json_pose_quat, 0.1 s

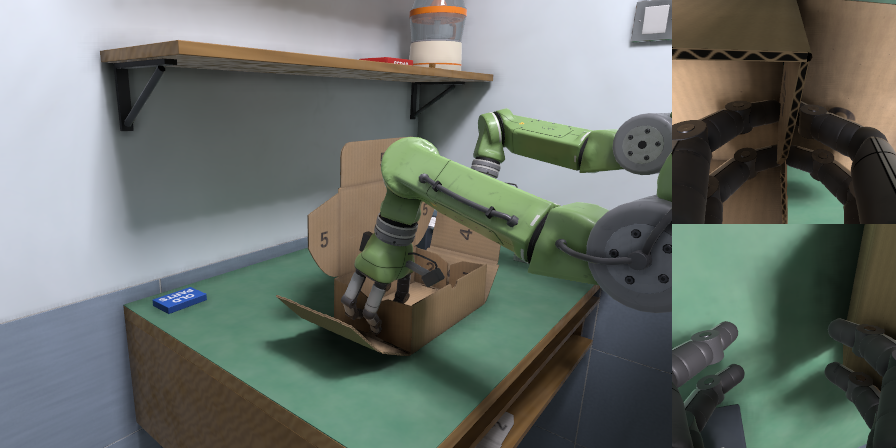R 573 -234 71, 6 34 -94, -2 94 34, 65, tips 18 -41 147, 18 40 147, -18 40 146, -18 -40 147. L 545 124 29, 25 0 -97, 0 100 0, 0, tips 18 5 145, 18 -8 139, -18 -6 138, -18 7 138. Base. Camera 135 671 366, 64 -72 -26, -75 -67 1
{"right": {"position": [0.573, -0.234, 0.071], "rotation": [0.033, -0.005, 0.985, 0.171], "gripper": 0.065, "thumb": [0.018, -0.041, 0.147], "index": [0.018, 0.040, 0.147], "middle": [-0.018, 0.040, 0.146], "ring": [-0.018, -0.040, 0.147]}, "left": {"position": [0.545, 0.124, 0.029], "rotation": [0.125, 0.002, 0.992, 0.000], "gripper": 0.000, "thumb": [0.018, 0.005, 0.145], "index": [0.018, -0.008, 0.139], "middle": [-0.018, -0.006, 0.138], "ring": [-0.018, 0.007, 0.138]}, "base": [0.000, 0.000, 0.000]}

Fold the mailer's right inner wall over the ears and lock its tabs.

{"right": {"position": [0.573, -0.202, 0.086], "rotation": [0.045, -0.003, 0.985, 0.164], "thumb": [0.018, -0.040, 0.147], "middle": [-0.018, 0.041, 0.146], "ring": [-0.018, -0.041, 0.147]}, "left": {"position": [0.544, 0.124, 0.023], "rotation": [0.120, 0.003, 0.993, -0.001], "thumb": [0.018, -0.010, 0.137], "index": [0.018, 0.002, 0.136], "middle": [-0.018, 0.004, 0.133], "ring": [-0.018, -0.003, 0.133]}}
